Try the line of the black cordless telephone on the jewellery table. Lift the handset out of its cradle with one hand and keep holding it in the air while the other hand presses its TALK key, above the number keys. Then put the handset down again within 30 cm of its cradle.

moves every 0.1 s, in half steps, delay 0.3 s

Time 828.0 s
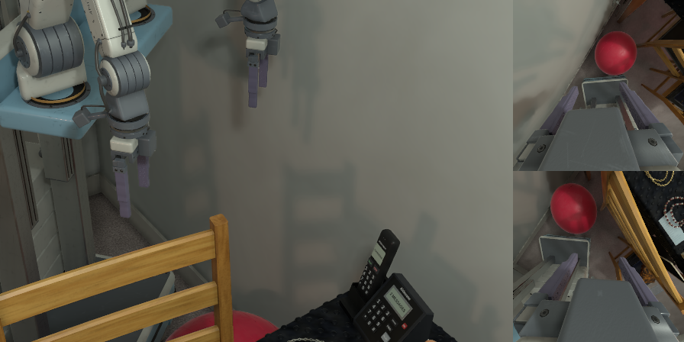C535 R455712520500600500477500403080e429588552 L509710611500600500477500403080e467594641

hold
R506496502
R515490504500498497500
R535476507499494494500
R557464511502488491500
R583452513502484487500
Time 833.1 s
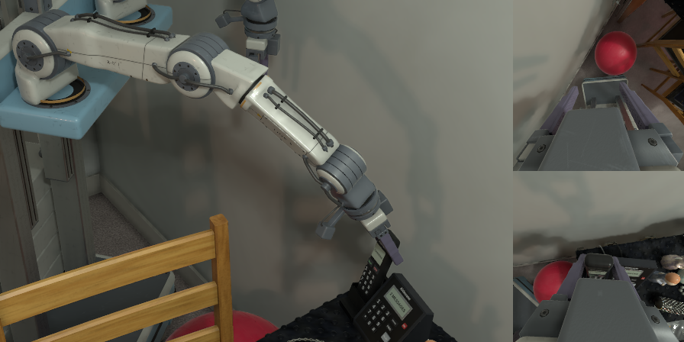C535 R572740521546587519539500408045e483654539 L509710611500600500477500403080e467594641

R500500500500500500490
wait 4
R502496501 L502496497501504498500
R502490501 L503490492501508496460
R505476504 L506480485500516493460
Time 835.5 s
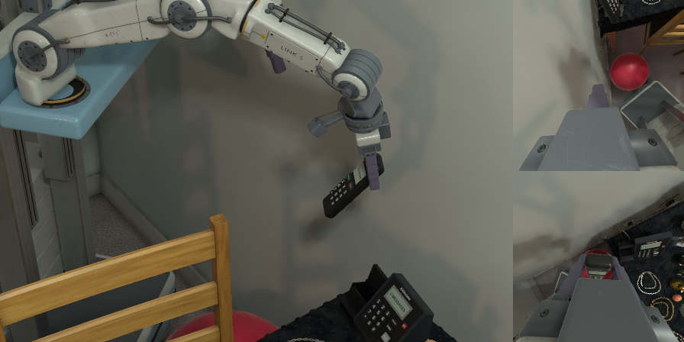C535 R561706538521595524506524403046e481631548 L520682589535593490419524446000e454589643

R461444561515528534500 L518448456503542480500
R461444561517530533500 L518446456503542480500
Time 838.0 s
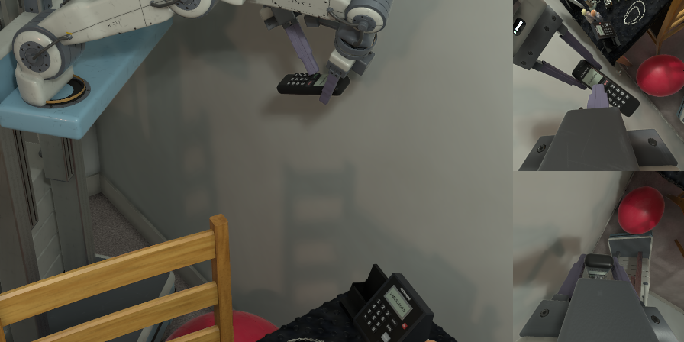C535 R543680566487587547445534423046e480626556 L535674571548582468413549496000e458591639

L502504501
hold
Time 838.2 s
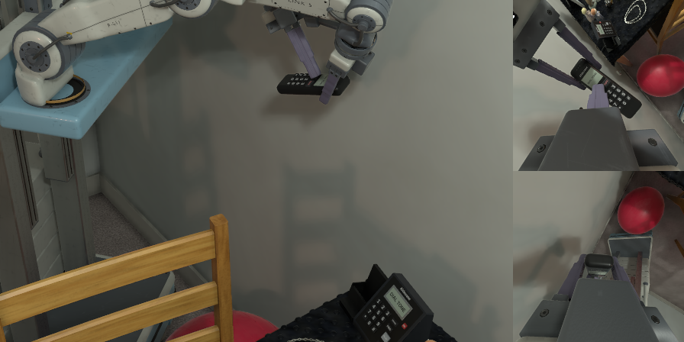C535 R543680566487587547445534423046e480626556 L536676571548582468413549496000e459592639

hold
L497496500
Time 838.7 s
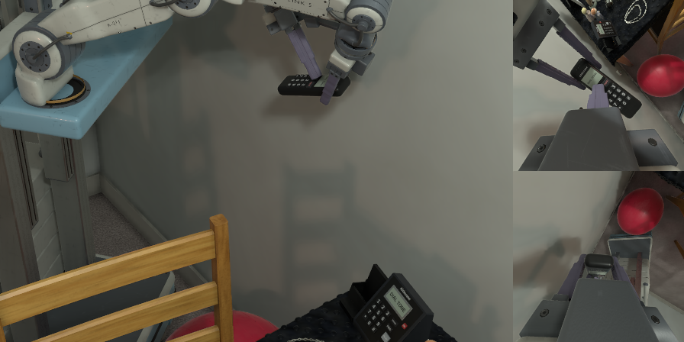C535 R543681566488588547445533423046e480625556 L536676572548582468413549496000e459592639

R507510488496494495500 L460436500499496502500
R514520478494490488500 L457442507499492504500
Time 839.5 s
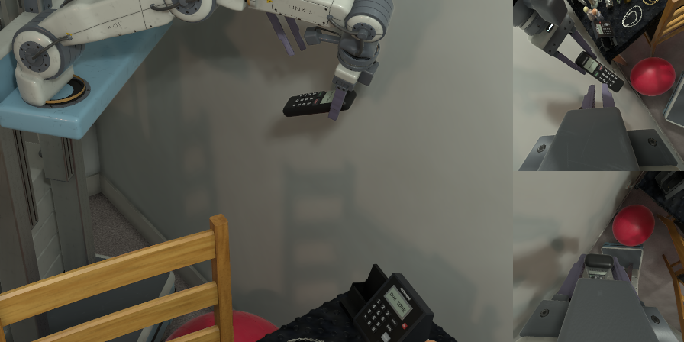C535 R547687560494591541459535416046e481627555 L526665575547584473412545486027e451587644

R539554439484470465500 L484546538500464517500
R539554439484470465500 L487538530499470514500
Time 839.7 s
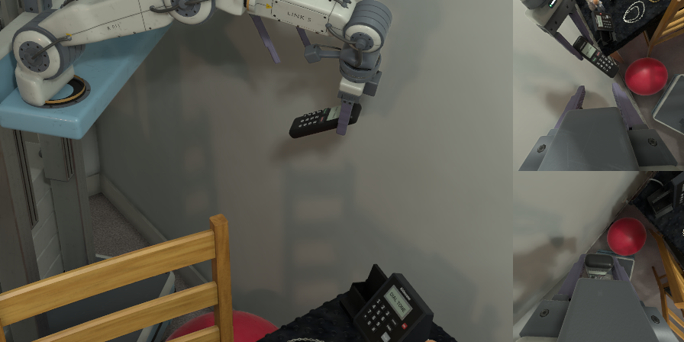C535 R550691554499593536470534411046e481628554 L524669578545587477411539475066e451587644

R539554439484470465500 L492524521500480510500
R539554439483472467500 L496514512
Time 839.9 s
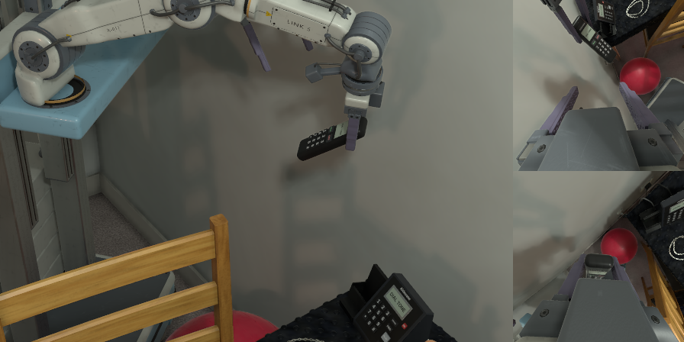C535 R554696549505595532481532407046e481629552 L523674582542589482413534464080e451587644

R539554439484472468500 L498506506500496503500
R539552439483472467500
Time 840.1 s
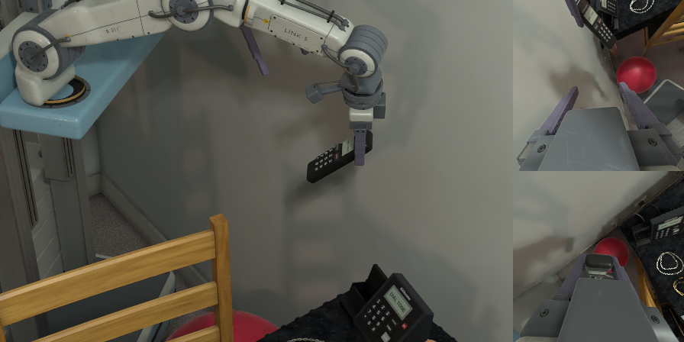C535 R557701544513595528494529405046e481629551 L522677585540591485415530457080e452588644

R539554442485470466500
R539552442484470465500
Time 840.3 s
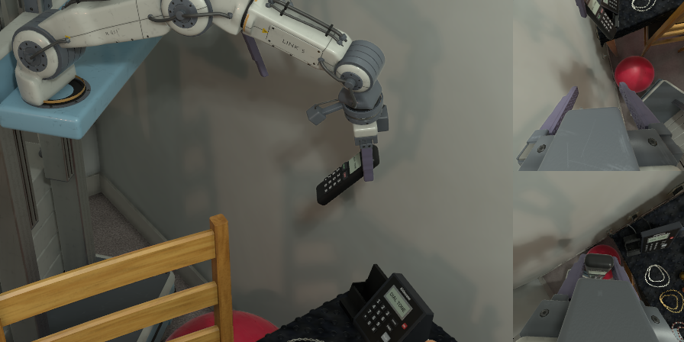C535 R560706538520595525504524403046e481631549 L521678585539591486416529455080e452588644

R539552445484472468500
R539552449484474471500
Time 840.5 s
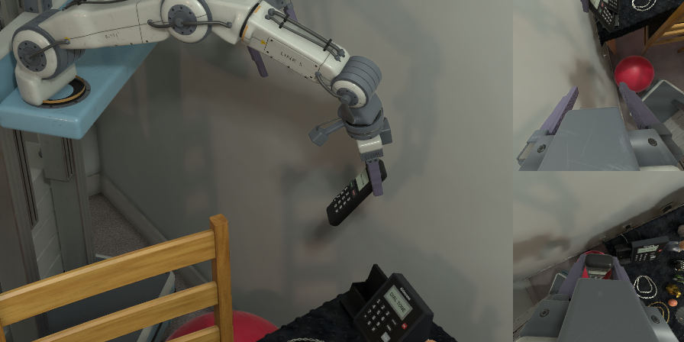C535 R564711533527594522515519403046e481633547 L521678586538591486416528454080e452588644

R535554461488480476500
R530554473492484481500
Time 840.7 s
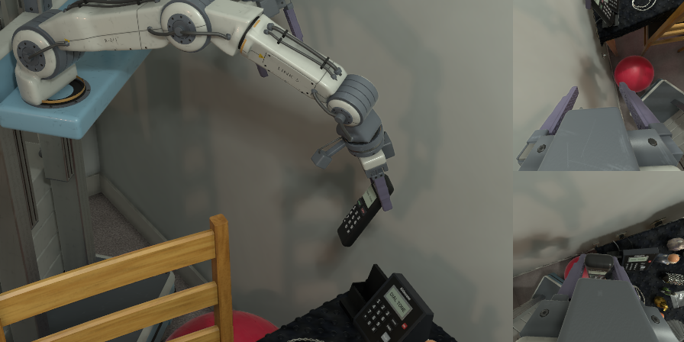C535 R567716528535591521526512404046e481636544 L521678586538591486416528454080e452588644

R522552487
R514550495
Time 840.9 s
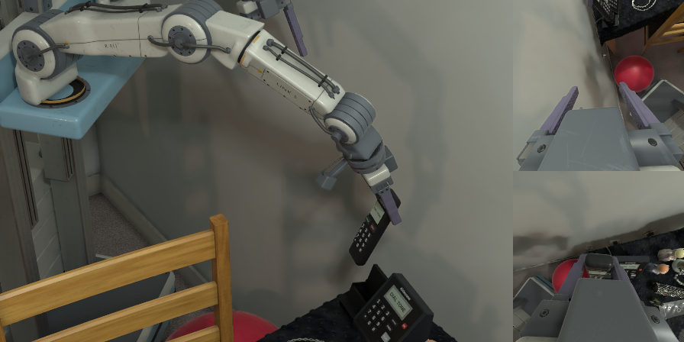C535 R571720524541589520534506406046e481640542 L521678586538591486416528454080e452588643

R504546498
R496542499498500499500
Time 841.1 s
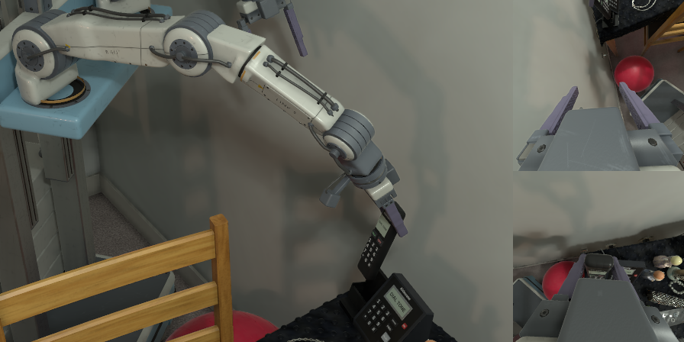C535 R573725522545587520538502408046e482645540 L521678586538591486416528454080e452588644

R492538497
R491536498
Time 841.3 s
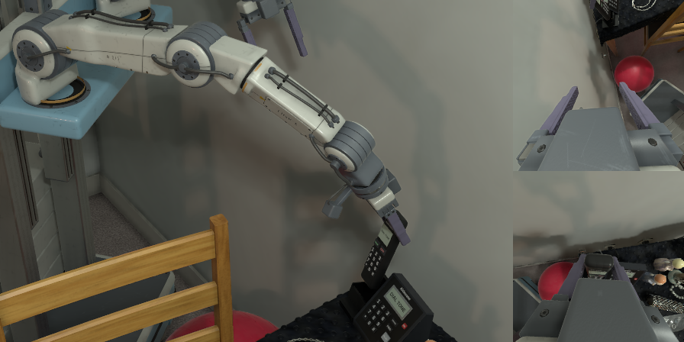C535 R574730521545587520539501408046e483649540 L521678586538591486416528454080e452588644

R492532497
R494526498
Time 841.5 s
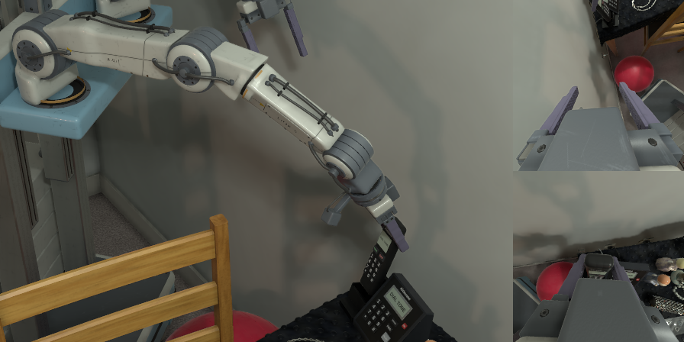C535 R574733521546587520539500408046e483652539 L521678586538591486416528454080e452588643

R496518499
R497512500
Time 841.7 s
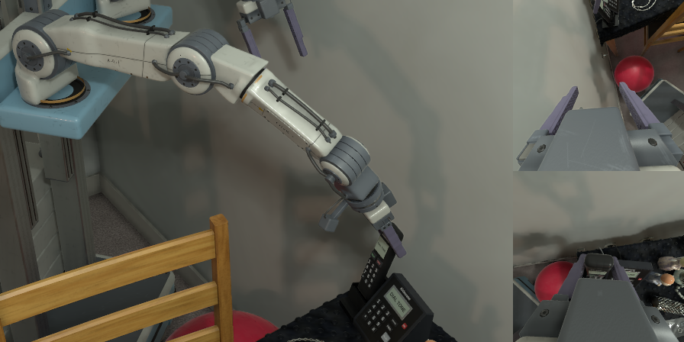C535 R573736521546587519539500408046e483653539 L521678586538591486416528454080e452588643

hold
hold
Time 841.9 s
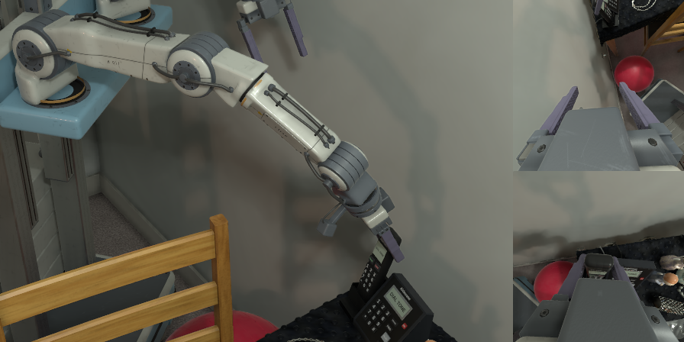C535 R573739521546587519539500408046e483654539 L521678586538591486416528454080e452588643

hold
R500502500500500500534
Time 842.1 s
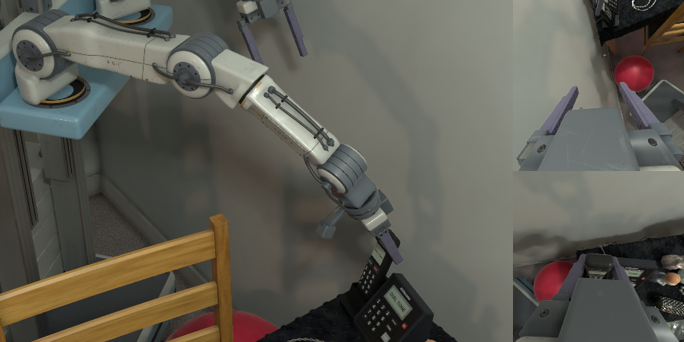C535 R572740521546587519539500408046e483654539 L521678586538591486416528454080e452588643

hold
hold
hold
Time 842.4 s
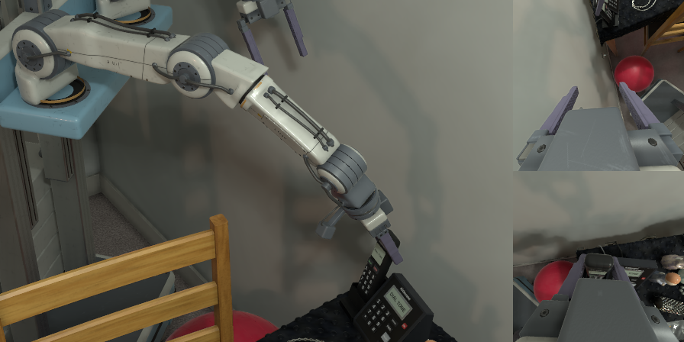C535 R572740521546587519539500408046e483654539 L521678586538591486416528454080e452588643

R497494498
R492486497
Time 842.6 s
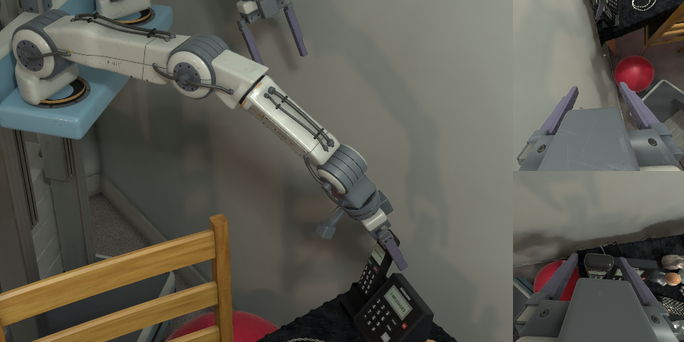C535 R572740521546587519539500408080e483654539 L521678586538591486416528454080e452588643

R483468492
R473448490
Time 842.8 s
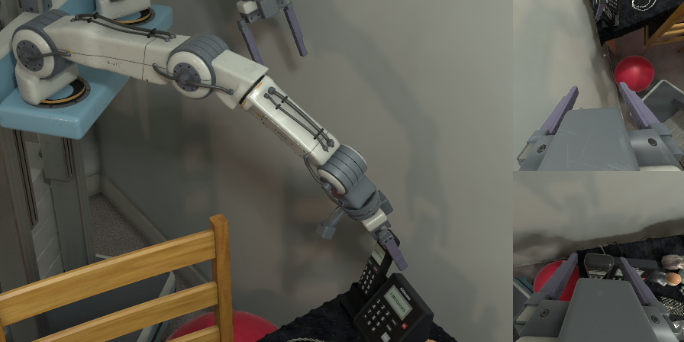C535 R572740521546587519539500408080e483655539 L521678586538591486416528454080e452588643

R462426484
R453410479
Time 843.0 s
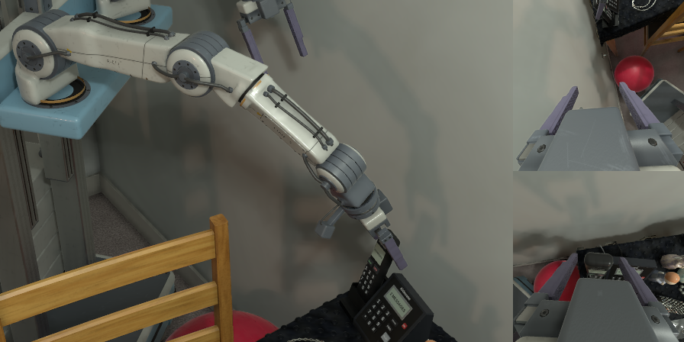C535 R572739520546587519539500408080e483653539 L521678586538591486416528454080e452588643

R450406480
R452410481
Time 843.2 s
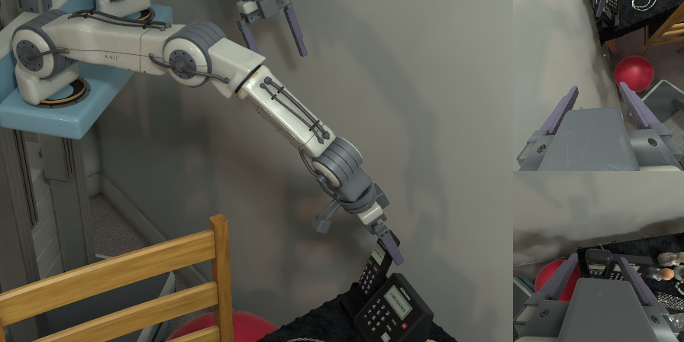C535 R569734519546587519539500408080e482648538 L521678586538591486416528454080e452588643

R459426484
R471448488
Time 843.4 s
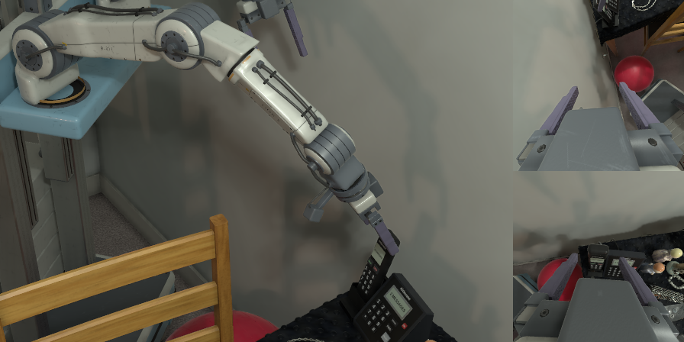C535 R565726517546587519539500408080e479640538 L521678586538591486416528454080e452588643

R482468491
hold
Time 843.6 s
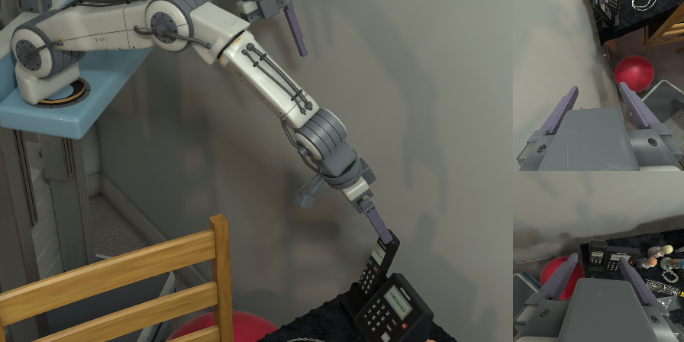C535 R561718516546587519539500408080e476632537 L521678586538591486416528454080e452588643

hold
hold
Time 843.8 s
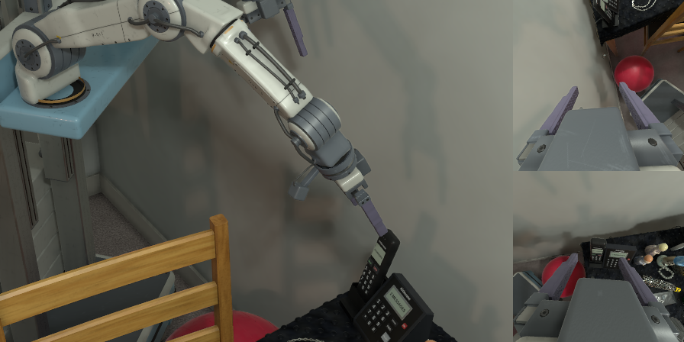C535 R559714515546587519539500408080e473628537 L521678586538591486416528454080e452588643

hold
hold
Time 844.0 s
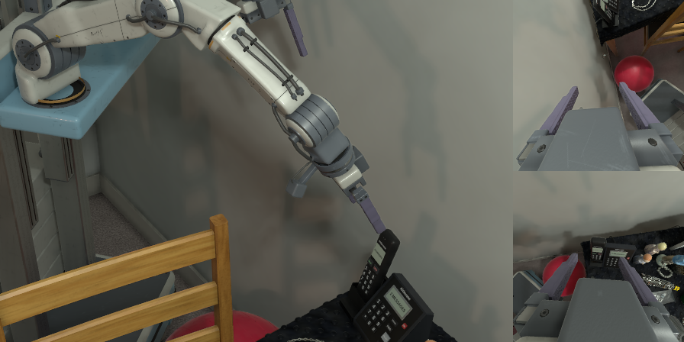C535 R558713514546587519539500408080e472626537 L521678586538591486416528454080e452588643

hold
hold
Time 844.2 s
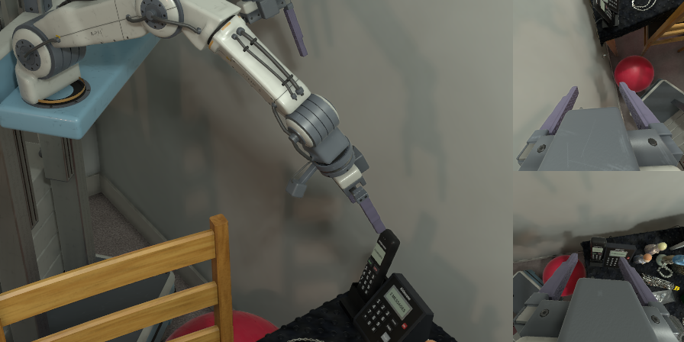C535 R558713514546587519539500408080e472626537 L521678586538591486416528454080e452588643

hold
hold
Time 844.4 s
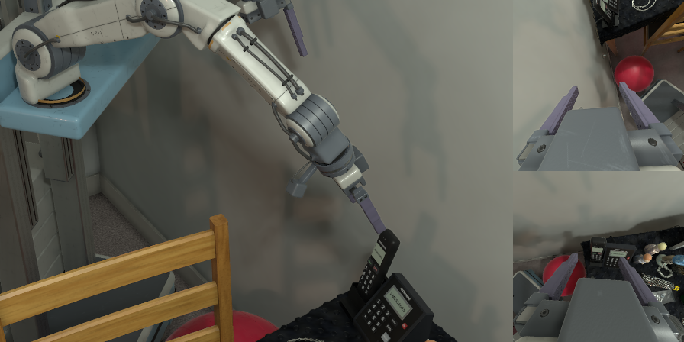C535 R558713514546587519539500408080e472626537 L521678586538591486416528454080e452588643

hold
hold
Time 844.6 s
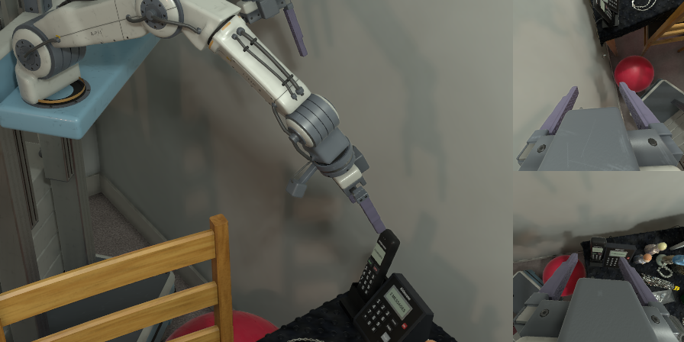C535 R558713514546587519539500408080e472626537 L521678586538591486416528454080e452588643

hold
hold
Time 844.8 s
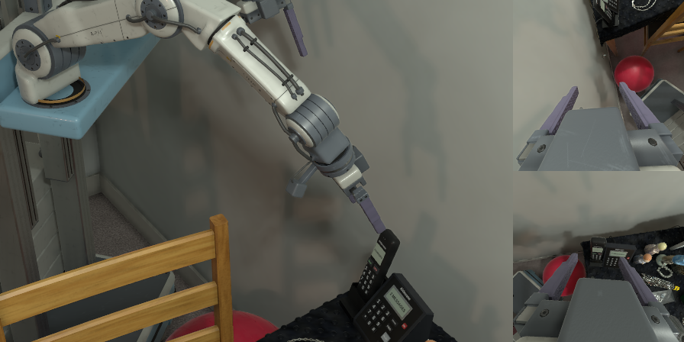C535 R558713514546587519539500408080e472626537 L521678586538591486416528454080e452588643

done
